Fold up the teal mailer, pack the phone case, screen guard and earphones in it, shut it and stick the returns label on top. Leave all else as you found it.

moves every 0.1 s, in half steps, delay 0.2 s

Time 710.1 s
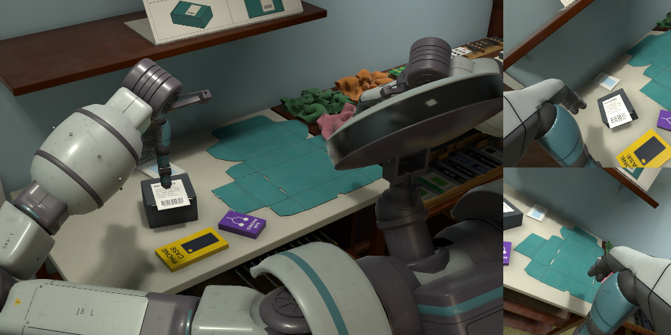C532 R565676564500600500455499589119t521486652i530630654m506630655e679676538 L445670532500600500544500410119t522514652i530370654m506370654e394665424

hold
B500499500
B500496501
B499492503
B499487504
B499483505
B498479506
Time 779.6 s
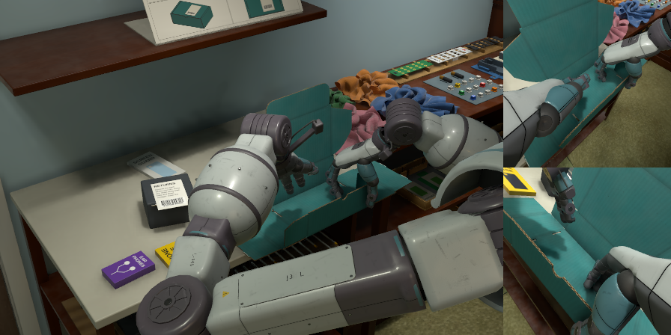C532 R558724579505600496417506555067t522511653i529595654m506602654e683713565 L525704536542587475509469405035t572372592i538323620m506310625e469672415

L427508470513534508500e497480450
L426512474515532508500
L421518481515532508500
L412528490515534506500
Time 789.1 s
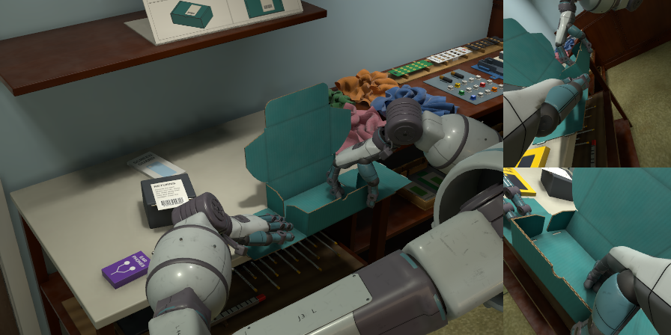C532 R558724579505600496417507555066t521511653i529596654m506599654e683713565 L496733523510599512440516422035t572372591i538323619m506310625e474674386

L513558448526500480500e525500444
L513574464524500481500
L512582484520500483500
L507580505516500486500
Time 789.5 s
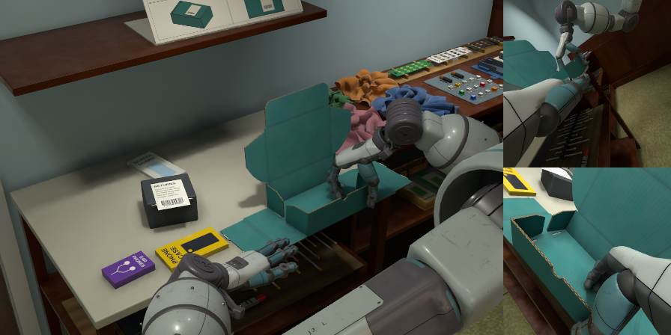C532 R558724579505600496417506555067t521511653i529596654m506599654e683713565 L500745508525591534444542428035t572372591i538323620m506310625e481673368

L498560527511500490500
L486530548
L483498555
L488480548
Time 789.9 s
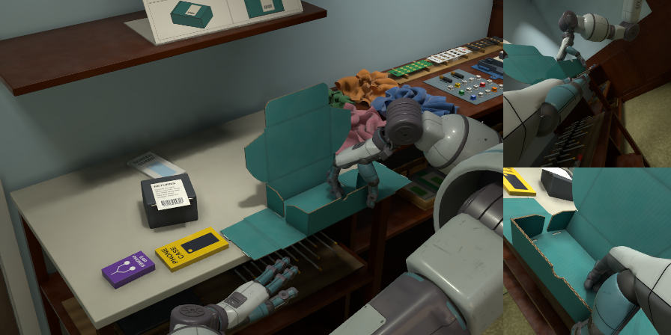C532 R558724579505600496417507555067t521511653i529596654m506599654e683713565 L501759511534584544449555434035t572372592i538323620m506310625e487689372

L487460540495500505500
L481438535491504507500
L479424537487508510500
L486418542486510512500m498499499e460454546
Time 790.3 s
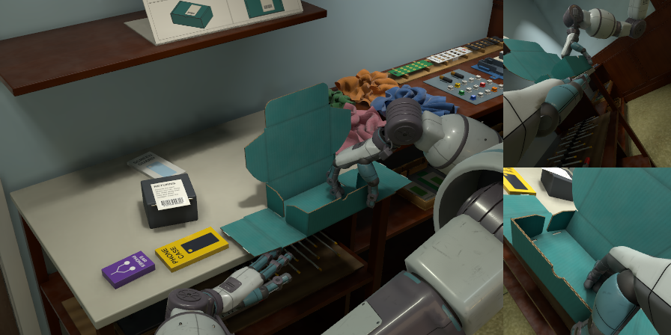C532 R558724579505600496417507555066t521511653i529596654m506599654e683713565 L499755520533585542448553433035t572372592i538323620m506310625e485689377

L500420542480512515500m498498498
L513424539476508519500m498497496
L518442528478504519500m498497496
L512462514484502514500m498496495
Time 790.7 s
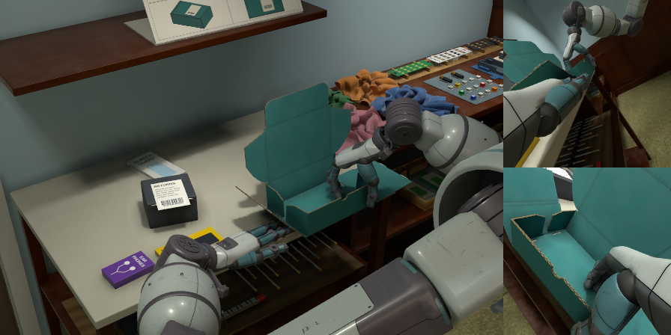C532 R558724579505600496417507555066t521511653i529596654m506599654e683713565 L496736528525593527437537432033t572372592i538323620m507314630e475678390

L492480497489502508500m499495495
L467484482493502507500
L443482467489504510500m500497496
L426474460486506512500e488460489
